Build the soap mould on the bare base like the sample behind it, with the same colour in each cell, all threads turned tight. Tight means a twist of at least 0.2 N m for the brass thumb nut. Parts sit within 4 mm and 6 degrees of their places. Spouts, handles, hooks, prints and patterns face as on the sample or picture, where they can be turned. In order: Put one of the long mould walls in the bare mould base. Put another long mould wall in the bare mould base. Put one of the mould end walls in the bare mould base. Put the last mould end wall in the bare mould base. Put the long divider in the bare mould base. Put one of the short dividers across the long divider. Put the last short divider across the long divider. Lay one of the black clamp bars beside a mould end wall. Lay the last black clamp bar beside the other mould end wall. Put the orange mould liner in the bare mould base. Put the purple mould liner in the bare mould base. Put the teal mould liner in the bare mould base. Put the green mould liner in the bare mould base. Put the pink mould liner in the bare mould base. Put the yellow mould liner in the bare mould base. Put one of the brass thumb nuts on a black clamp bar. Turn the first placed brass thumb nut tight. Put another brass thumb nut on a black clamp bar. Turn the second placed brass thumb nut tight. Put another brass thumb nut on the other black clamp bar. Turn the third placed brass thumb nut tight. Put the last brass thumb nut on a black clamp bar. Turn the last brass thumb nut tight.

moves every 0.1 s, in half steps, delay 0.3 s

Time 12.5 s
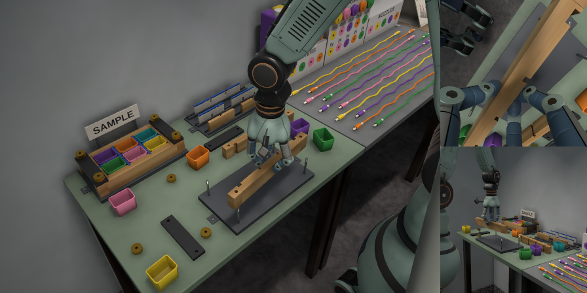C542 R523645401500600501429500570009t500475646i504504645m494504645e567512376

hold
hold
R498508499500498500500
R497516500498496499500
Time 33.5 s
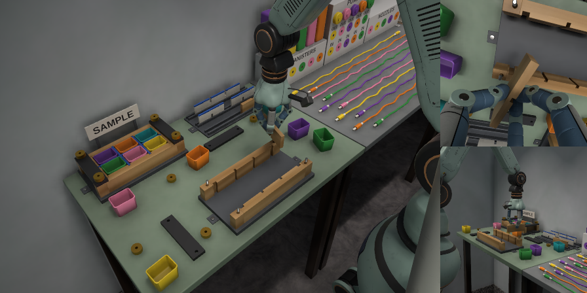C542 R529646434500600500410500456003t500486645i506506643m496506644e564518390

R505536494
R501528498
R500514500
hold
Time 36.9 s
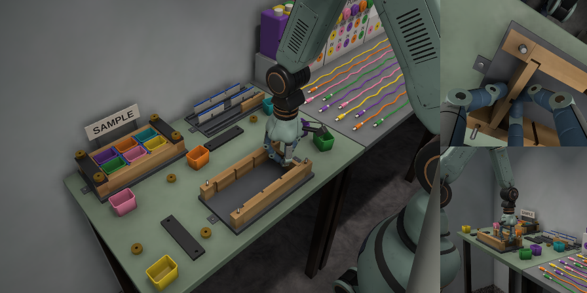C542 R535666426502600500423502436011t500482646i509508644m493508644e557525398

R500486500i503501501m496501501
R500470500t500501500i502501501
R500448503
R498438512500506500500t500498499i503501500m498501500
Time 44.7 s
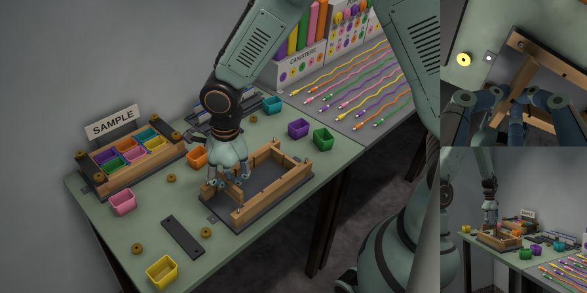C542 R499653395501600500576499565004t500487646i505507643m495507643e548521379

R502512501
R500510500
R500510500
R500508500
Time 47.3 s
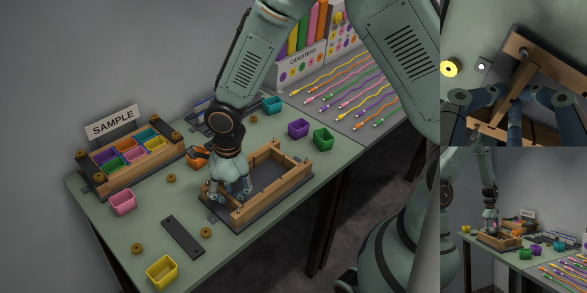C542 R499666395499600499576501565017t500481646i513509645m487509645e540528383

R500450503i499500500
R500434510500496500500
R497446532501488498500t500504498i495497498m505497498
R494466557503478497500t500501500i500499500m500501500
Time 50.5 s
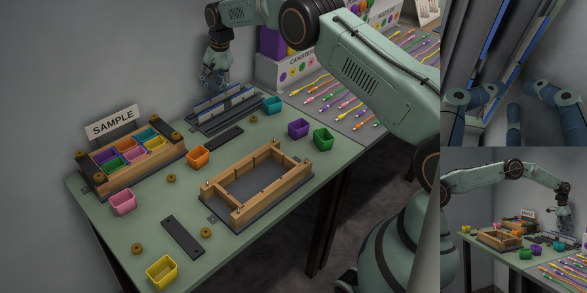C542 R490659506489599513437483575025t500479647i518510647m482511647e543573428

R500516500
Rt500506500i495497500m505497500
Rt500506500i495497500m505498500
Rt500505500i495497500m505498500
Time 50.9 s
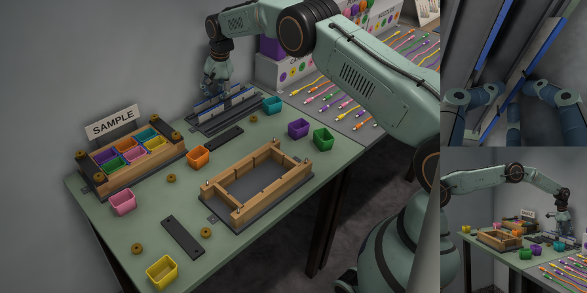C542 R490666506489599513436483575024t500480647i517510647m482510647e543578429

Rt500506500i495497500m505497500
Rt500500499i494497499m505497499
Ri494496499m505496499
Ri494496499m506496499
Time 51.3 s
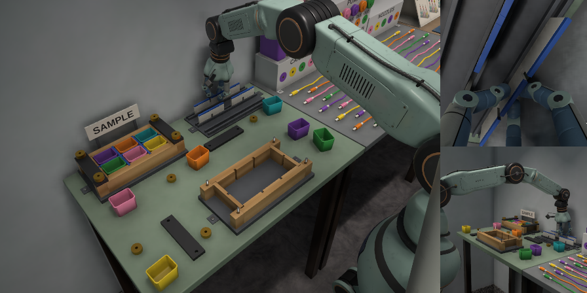C542 R490667506489599513436483575010t500487647i511507647m488507647e543578430

hold
Rt500513494i486491490m514492491
R500498500t500524486i473484476m526485477
R500488500t500531478i465479462m534480464
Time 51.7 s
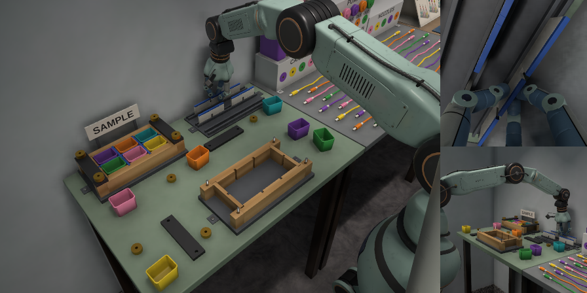C542 R490667506489599513436483575005t500486647i507505648m492505647e543578430

R500474500t500530479i466480464m533481466
R500452497
R502434491
R507434472
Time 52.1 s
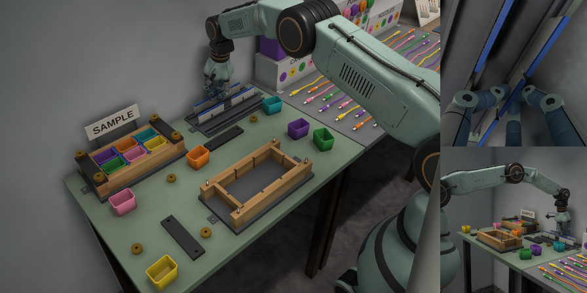C542 R490666506489599513436483575000t500488646i505503646m495503646e543577429

R514446452498500499500
R520468426495500496500
R525484404495500496500
R530492392495500496500
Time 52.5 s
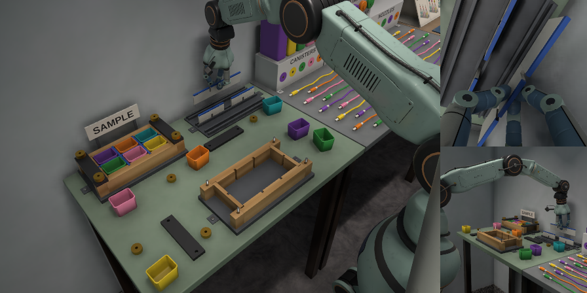C542 R491654503489599513436483575000t500489646i504503646m495503646e544566426

R532496389494500495500
R531498388494500495500
R531498388494500495500
R531498388494500495500
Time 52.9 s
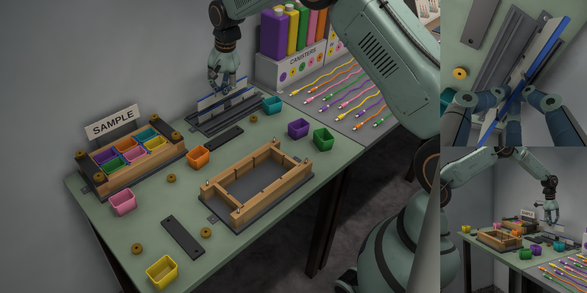C542 R496649484491599511436486575000t500489646i504503646m495503646e547546415

R531498388494500495500
R532498386494500495500
R531498388491500495500
R529498387491500495500
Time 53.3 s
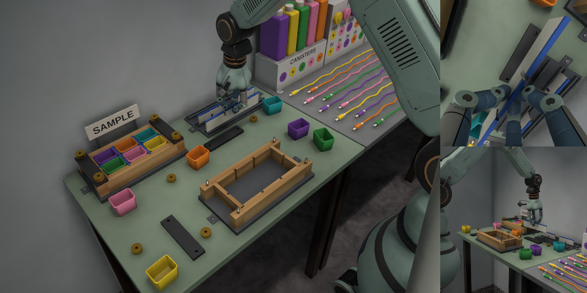C542 R504649459494600508435490576000t500489646i504503646m495503646e551532403

R530498389494500495500
R529496396495500496500
R524498408495500496500
R518508432495500496500
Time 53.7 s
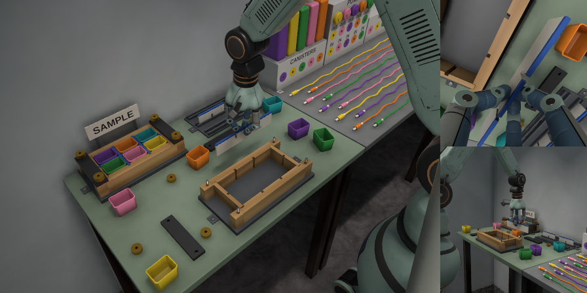C542 R511648434497600503435495576000t500489646i504503646m495503646e556522392

R510518456
R505522478496500499500
R501522493
R501516498
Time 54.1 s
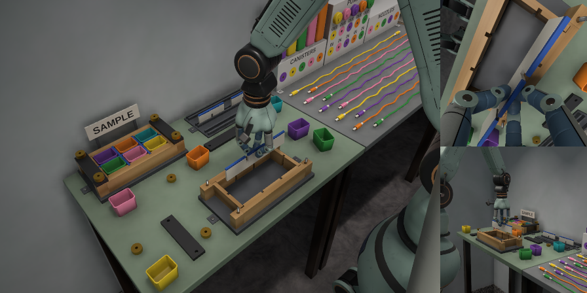C542 R516649414500600501435499576000t500489646i504503646m495503646e560517383

hold
hold
hold
R497506503505500504500
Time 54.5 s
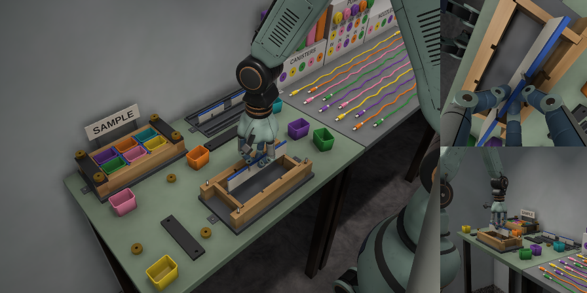C542 R517653411500600500435500576000t500489646i504503646m495503646e557518384

R497512503506498508500
R499512502505498507500
R499510502503500505500
R498510499
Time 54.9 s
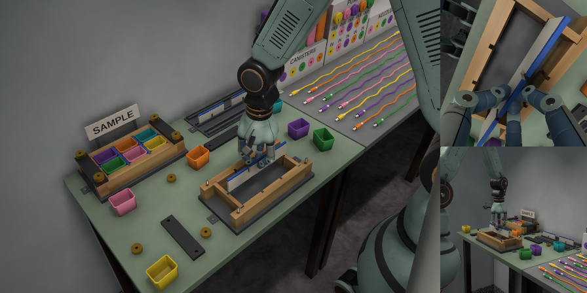C542 R517654411498600502435498576000t500489646i504503646m495503646e557518384

R500510500
R500506500
hold
hold
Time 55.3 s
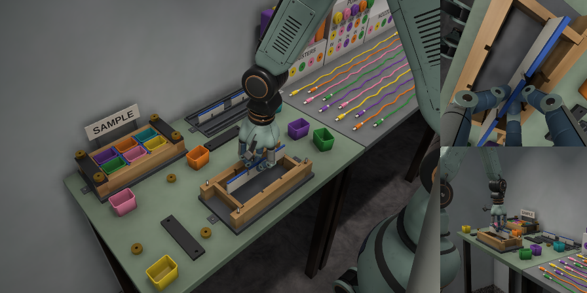C542 R516656411495600503435494575000t500489646i504503646m495503646e556519385

R500512500
R500524500500498500500
R499532502
R499534502
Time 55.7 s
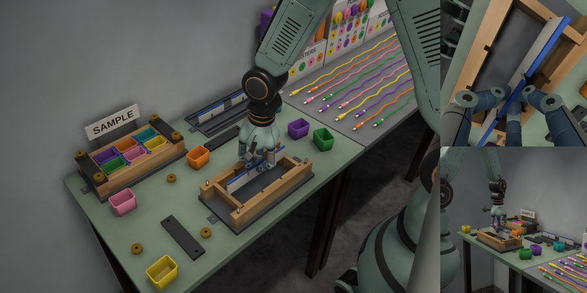C542 R516657412495600503435494575000t500489646i504503646m495503646e556519385

R500528500
R500520500
hold
R500502500
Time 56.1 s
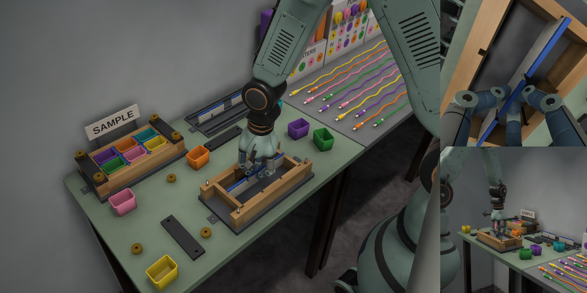C542 R516664412495600503434494575000t500489646i504503646m495503646e552523389

hold
R500500500500498500500
hold
hold
Rt500523486i473484476m526485477
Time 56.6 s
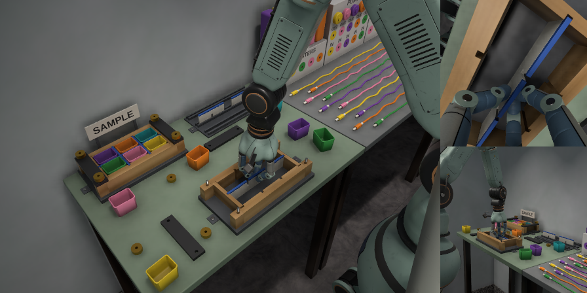C542 R516666412495600503434494575000t500489646i504503646m495503646e550524390

Rt500508496i490494493m510494493
Rt500499500i501500500m499500500
R500502500t500497500i502501500m498501500
Rt500496500i504502500m496502500
Rt500491500i510505500m491505500
Rt500491500
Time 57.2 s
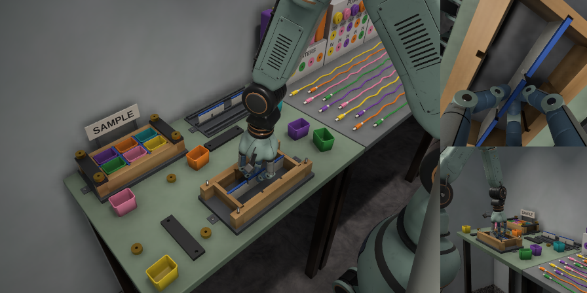C542 R516666412495600503433494574002t500487646i505504647m494504646e550524390

Ri509504500m492504500
Rt500501500
hold
hold
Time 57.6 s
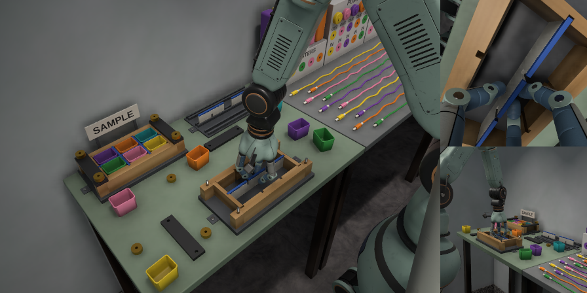C542 R516666412495600503433494574019t500478646i513508647m486508646e550525390

hold
R500488500
R500472500
R499452502
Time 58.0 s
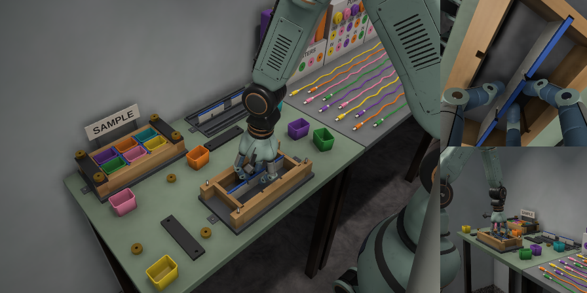C542 R516666412495600503433494574025t500479646i518510647m482510646e550525390

R496436507
R488444524
R477462546500500497500
R463480573
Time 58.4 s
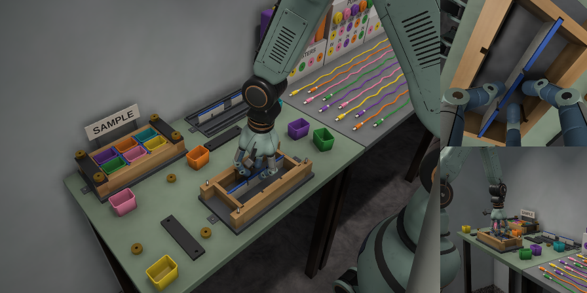C542 R516660412495600503433494574025t500479646i518510647m482510646e554521387

R453494591498502499500
R448500603498502499500
R449502606500500497500
R447500607500500497500
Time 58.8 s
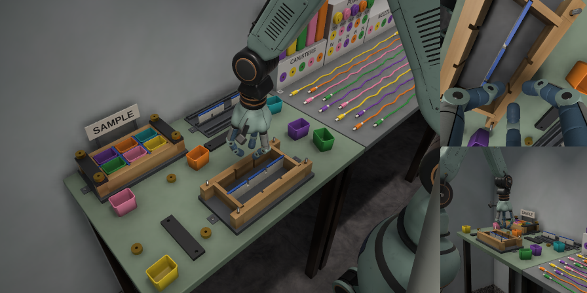C542 R511651421496600503433495574025t500479646i518510647m482510646e556520387

R446500609
R445500607500502500500
R445500607498502499500
R447500604
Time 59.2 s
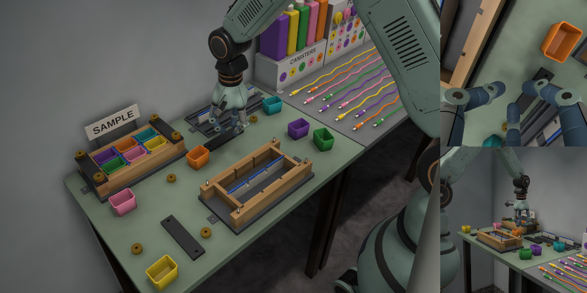C542 R500651444498600501434498575025t500479646i518510647m482510646e548531399

R450500601501502498500
R459504580
R469508560
R481514536502500501500
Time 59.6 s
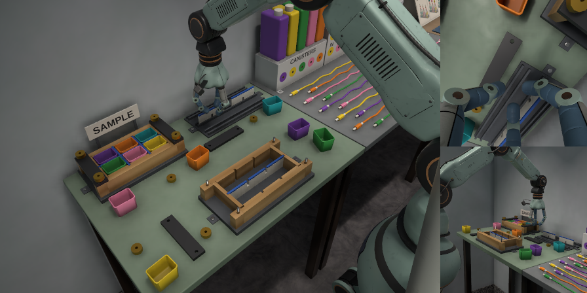C542 R488651468500600499434500576025t500479646i518510647m482510646e541548412

R490520515
R496514505
hold
hold
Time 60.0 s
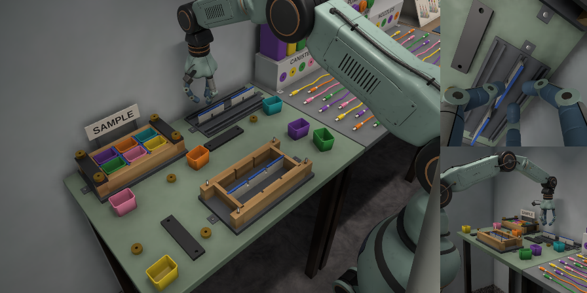C542 R481652481501600499435501576025t500479646i518510647m482510646e536565419

R499512502
R499526502
R500536500
R502542501
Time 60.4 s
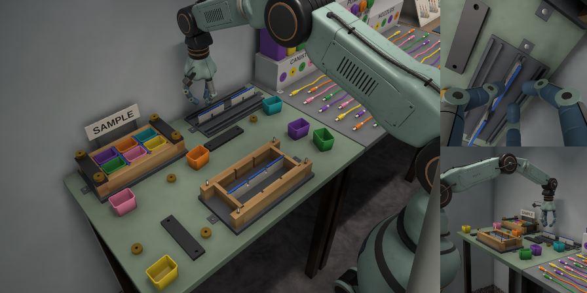C542 R481654482500600500435500576025t500479646i518510647m482510646e536566420

R502538501
R500528500t500504500i496498500m503498500
R498514499
Rt500504500i496498500m503498500
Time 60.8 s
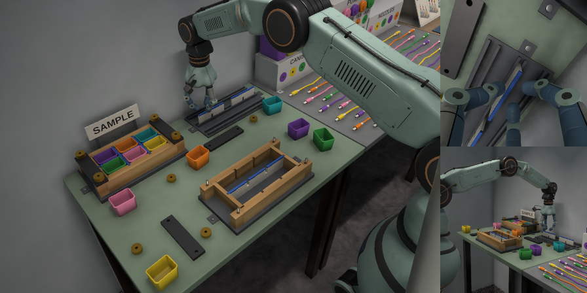C542 R481662482500600500435500576025t500479646i518510647m482510646e535570421

R500500500t500504500i495498500m504498500
Rt500504500i496498500
Rt500504500i496497500m504498500
Rt500504501i495497500m504498501
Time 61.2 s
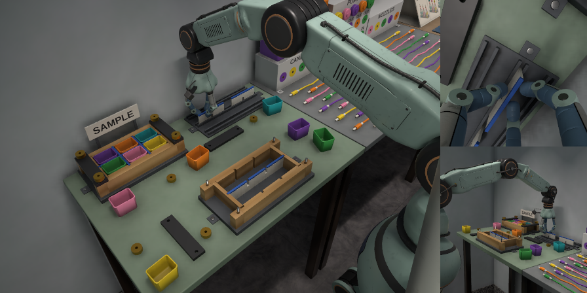C542 R481665482500600500435500576018t500483646i515508647m484509646e535572421

Rt500502500m504498500
Rt500499500i500500499m505497500
R500502500i501500499m505497499
Rm505497499
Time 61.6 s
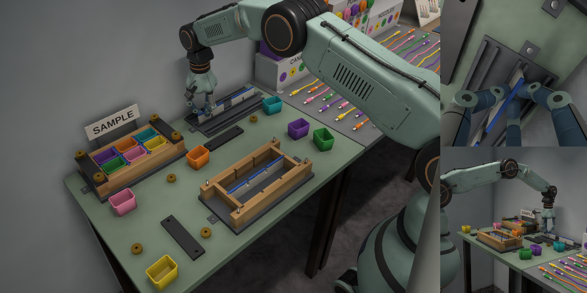C542 R481665482500600500435500576009t500488647i511506647m488507647e535572421

R500498500t500508496i492495495m508495495
R500488500t500520489i478487484m520487484
R500472500500502500500t500529481i468481472m530481471
R501452496500504500500t500530479i468481469m531480468
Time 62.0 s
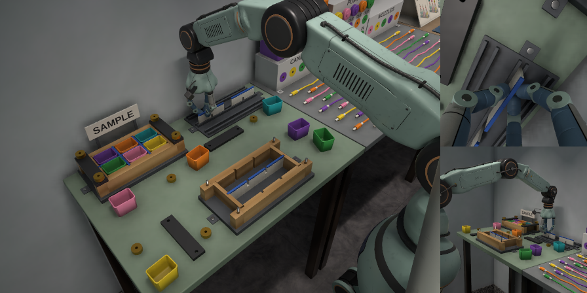C542 R481666482500600500435500576007t500486647i510506647m493505647e535572421

R504438485500510500500i469481471m531480469
R515446463500524500500t500528481m532480468
R524464440500538500500
R532480415498552499500
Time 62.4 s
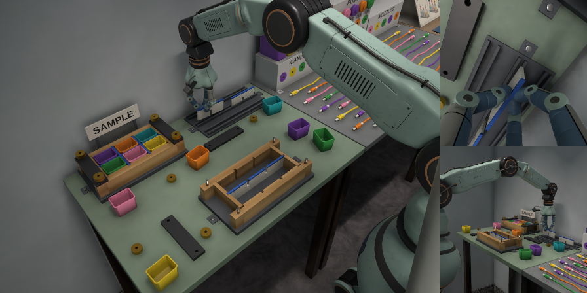C542 R481660482500600500436500577000t500489646i505504644m495504645e535569420

R536488400498562499500
R538490394500566500500
R541490394500566500500
R543490392498568499500
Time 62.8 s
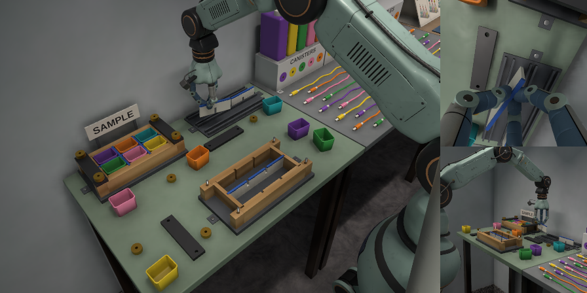C542 R486651469500600500460500591000t500490646i505504644m495504645e539550412

R540492393497568500500
R538492394497566500500
R540490393498566499500
R540492398498564499500
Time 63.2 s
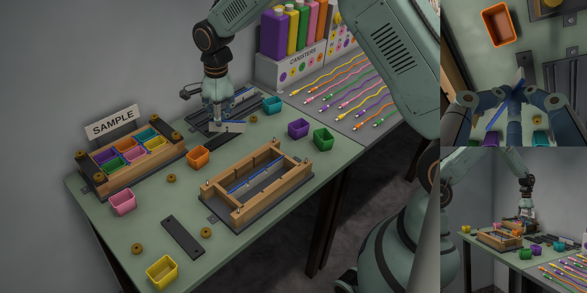C542 R495649446500600501509499600000t500490646i505504644m495504645e546533400

R535494407498560499500
R529502425497548500500
R519510448497534500500
R510520475498518499500
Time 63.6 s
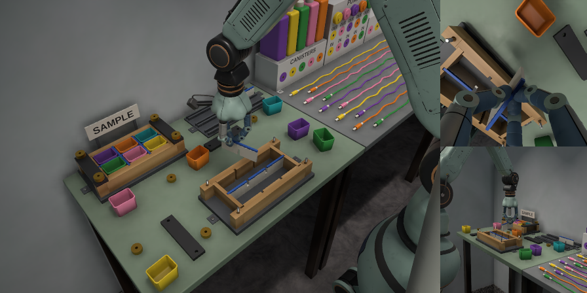C542 R503647423500600501555499583000t500490646i505504644m495504645e553522388

R504524493498506499500
R501518498
R500506500
hold
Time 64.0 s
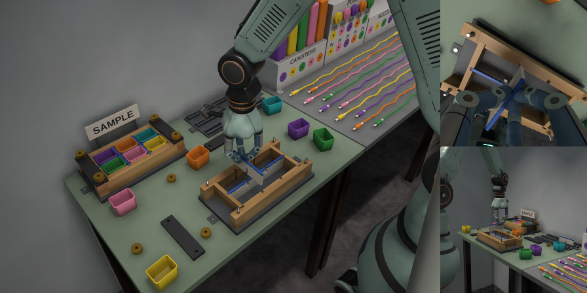C542 R508649411500600501576500565000t500490646i505504644m495504645e555519383

hold
R499506502497498497500
R497512500492498494500
R497512500
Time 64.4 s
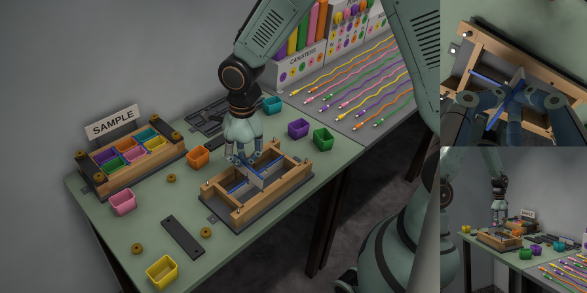C542 R508651410500600500576500565000t500490646i505504644m495504645e554520384

R499512502497500497500
R502510501
R502510501
R500506500
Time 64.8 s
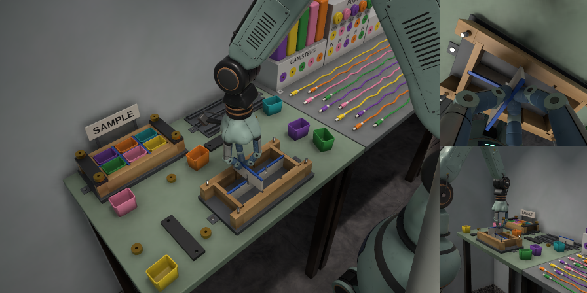C542 R508654410503600496576500566000t500490646i505504644m495504645e551522386

hold
hold
hold
R500508500
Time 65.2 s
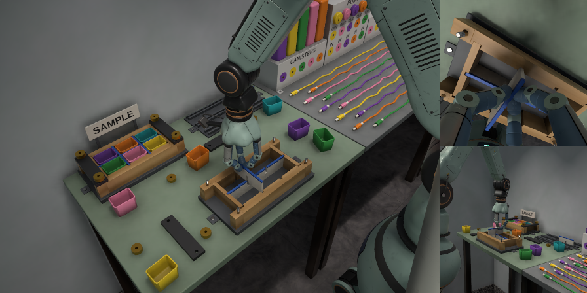C542 R508655411504600496576500566000t500490646i505504644m495504645e550523387

R500516500502498501500
R500518500
R500516500
R500514500
R500510500
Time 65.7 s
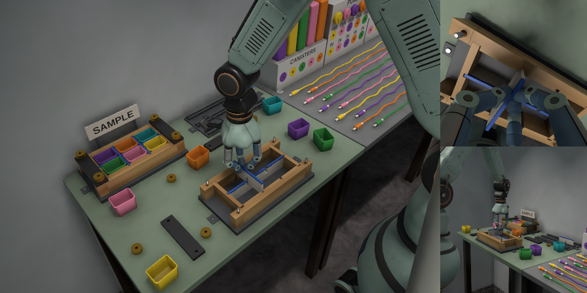C542 R508657411503600496575500566000t500490646i505504644m495504645e549524387

hold
hold
R500500500
hold
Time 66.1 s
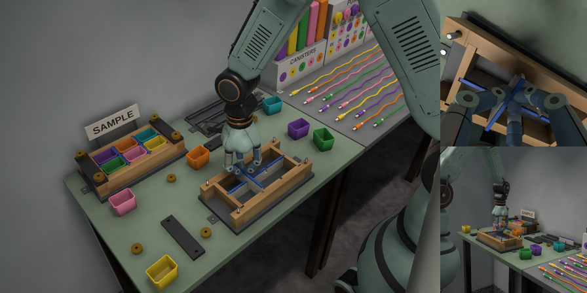C542 R508660411503600496575500566000t500490646i505504644m495504645e548525388

R500502500
R500510500
R500518500498502499500
R500520500
R500516500
R502508501
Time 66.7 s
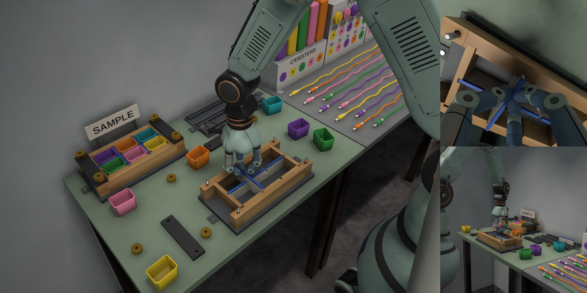C542 R508661410503600497575500566000t500490646i505504644m495504645e547526389

hold
hold
Rt500522486i476485479m526484477
R500504500500498500500t500508496i491494494m510494494
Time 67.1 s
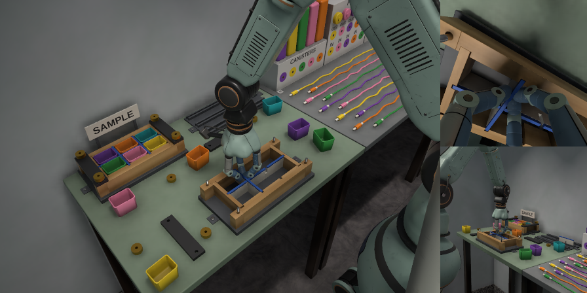C542 R508664410504600496576500566000t500489646i505504644m495504645e545528390

Rt500499500i501500500m499500500
Rt500497500i503502500m498502500
Rt500497499i503502500m498502499
hold
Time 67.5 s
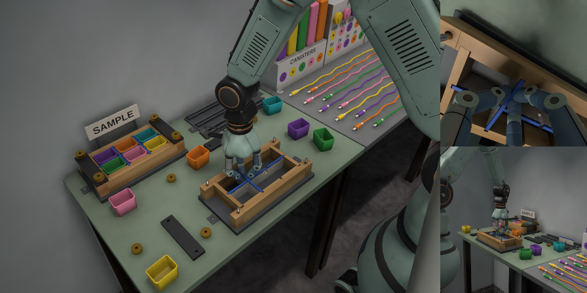C542 R508664411503600496575500566000t500489646i505504644m495504646e545528390

Rm499501500
Rt500499501i508504503m495503501
Rt500499501i512505504m494503501
Rt500498501i514505505m493504502
